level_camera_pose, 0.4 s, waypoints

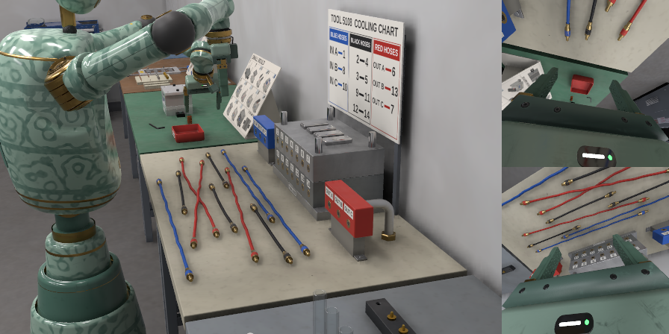R -84 324 1635, 4 100 0, -9 1 100, 97. L -182 473 2071, -10 91 41, -97 0 -24, 97. Base. Camera 656, -1 32 95, 100 4 0
R479581659504600500491501600097 L455618768490591541403500476097 B500500500

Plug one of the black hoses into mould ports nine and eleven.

R479593666512599497520500598082 L455624768490591540403500475082
